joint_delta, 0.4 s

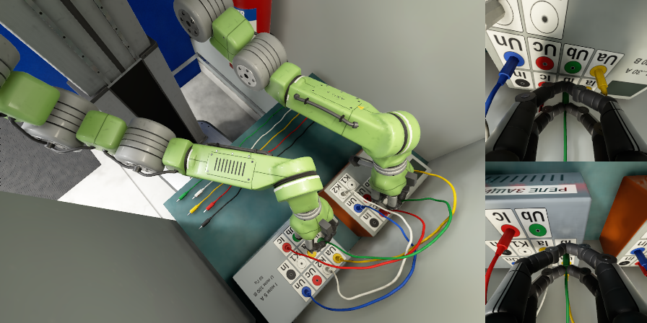R joints -25 10 55 39 12 -93 -31, 663 -2 132, 51 -6 -86, 12 99 0, 0, tips 18 -4 145, 18 5 145, -18 8 144, -18 -8 144. L joints -1 22 39 43 22 -85 -61, 745 198 133, 53 4 -85, -6 100 1, 0, tips 18 3 145, 18 -5 146, -18 -8 146, -18 7 146. Torso joints 747. Base. Camera 542 -99 746, -24 19 -95, 76 65 -6

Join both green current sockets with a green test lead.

R502514463483486539491500t500535472i500452454m500454459r500546459 L501516462478484542484500t500465472i500548454m500551452r500450452 T499 B500500500
